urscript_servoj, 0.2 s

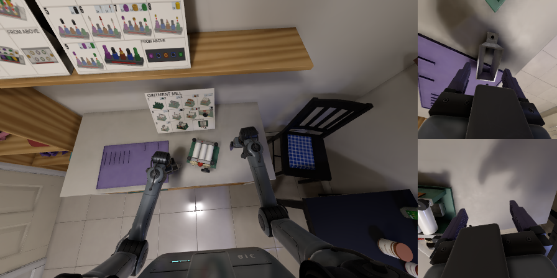R joints 6 -1 -5 87 -2 -92 7, 467 -208 120, 0 0 -100, 0 -100 0, 94. L joints -7 7 -11 96 1 -88 -62, 381 230 86, 0 9 -100, -95 -30 -3, 70. Torso joints 635. Base. Camera 216 -3 943, 36 -2 -93, -6 -100 0
servoj([0.1034, -0.0098, -0.0796, 1.5100, -0.0411, -1.6112, 0.1225]) # right
rq_move(1) # right
servoj([-0.1268, 0.1193, -0.1985, 1.6767, 0.0226, -1.5446, -1.0753]) # left
rq_move(65) # left
set_torso([0.635])
set_base([0.000, 0.000, 0.0000])

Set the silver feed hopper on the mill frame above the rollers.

servoj([-0.1277, 0.1197, -0.1987, 1.6683, 0.0236, -1.5348, -1.0729]) # left
set_base([0.000, 0.000, 0.0001])
